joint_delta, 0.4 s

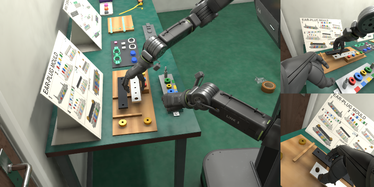R joints 34 25 -55 85 19 -56 50, 561 -86 77, -1 13 -99, 100 8 0, 46, tips 12 10 105, 18 68 105, 3 69 105, -10 69 102, -23 70 92. L joints 1 29 -36 114 24 -43 56, 420 32 113, -2 -65 -76, -100 2 1, 18, tips 12 -18 104, 13 -61 106, 5 -36 62, -9 -34 55, -18 -33 50. Torso joints 851. Base. Camera 494 777 812, 4 -75 -66, -100 1 -7

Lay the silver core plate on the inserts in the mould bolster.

R488482483433479556509501t500500500i500501500m500501500r500500500 L500500500499500501500501t500501500i500500500m500500500r500500499l500500500 B500500500
